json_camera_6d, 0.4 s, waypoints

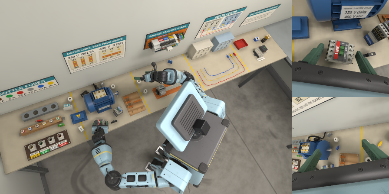R -33 -161 1457, -70 -11 71, 68 -41 61, 110. L -348 201 1510, -14 -37 92, 99 1 15, 86. Base. Camera 1560, 14 -39 -91
{"right": {"position": [-0.033, -0.161, 1.457], "rotation": [-0.222, -0.905, -0.363, 0.679, -0.411, 0.608], "gripper": 0.110}, "left": {"position": [-0.348, 0.201, 1.510], "rotation": [0.060, -0.930, -0.363, 0.989, 0.006, 0.149], "gripper": 0.086}, "base": [0.000, 0.000, 0.000]}

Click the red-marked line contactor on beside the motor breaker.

{"right": {"position": [-0.034, -0.161, 1.456], "rotation": [-0.226, -0.903, -0.364, 0.674, -0.415, 0.611], "gripper": 0.110}, "left": {"position": [-0.348, 0.201, 1.509], "rotation": [0.066, -0.930, -0.362, 0.989, 0.013, 0.146], "gripper": 0.053}, "base": [0.000, 0.000, 0.000]}
